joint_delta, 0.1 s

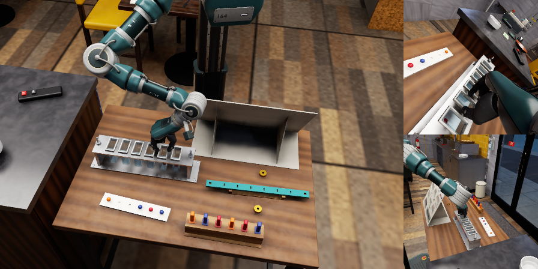R joints 41 52 -79 114 39 -112 160, 365 -260 115, 0 0 -100, -13 -99 0, 14, tips 15 27 124, 15 67 125, 6 44 68, -10 41 60, -22 41 55. Torso joints 880. Base. Camera 1160 -298 1099, -64 14 -75, 17 98 4

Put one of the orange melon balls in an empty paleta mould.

R512505509492508501481504t500497500i500505500m500498504r500500503l500498502 B500500500
